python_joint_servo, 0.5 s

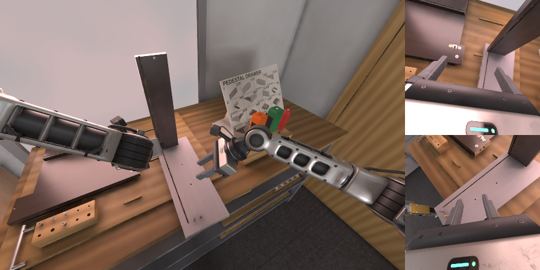R joints 43 40 -58 105 82 -57 -35, 428 -35 123, 10 71 -69, 99 -14 0, 44. L joints 104 28 -125 121 46 -81 125, 471 152 170, 64 25 -72, 35 -94 -1, 110. Torso joints 480. Base. Camera 124 -9 540, 75 -8 -66, -10 -99 0
right.servo_j([0.758, 0.705, -1.016, 1.836, 1.423, -0.987, -0.616])
right.gripper.move(0.044)
left.servo_j([1.819, 0.494, -2.184, 2.105, 0.799, -1.406, 2.174])
left.gripper.move(0.110)
torso.move(0.480)
base.move(0.000, 0.000, 0.000)

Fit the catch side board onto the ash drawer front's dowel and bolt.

right.servo_j([0.759, 0.703, -1.017, 1.836, 1.421, -0.987, -0.614])
left.servo_j([1.820, 0.499, -2.186, 2.111, 0.796, -1.406, 2.174])
base.move(0.000, 0.000, 0.174)
